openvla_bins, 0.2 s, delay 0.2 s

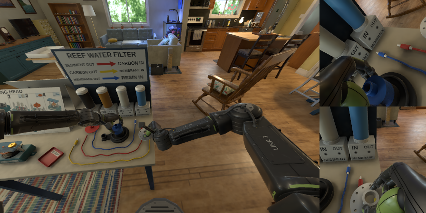R -81 150 625, -58 48 66, 27 -65 71, 17, tips 15 24 124, 15 66 125, 6 45 62, -10 43 56, -22 41 51. L -267 132 666, 0 73 68, -41 62 -67, 49, tips 17 -13 124, 25 -77 126, 7 -78 125, -10 -43 56, -22 -42 51. Base. Head 0 42. Camera 623, 0 -74 -67

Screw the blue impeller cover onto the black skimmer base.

128 128 128 128 128 128 4 128 128 128 128 128 128 128 128 128 128 128 128 128 128 128 128 128 128 129 145 143 93 128 128 128 128 128 128 128 128 128 128 128 128 128 128 128 128 128 128 128 128
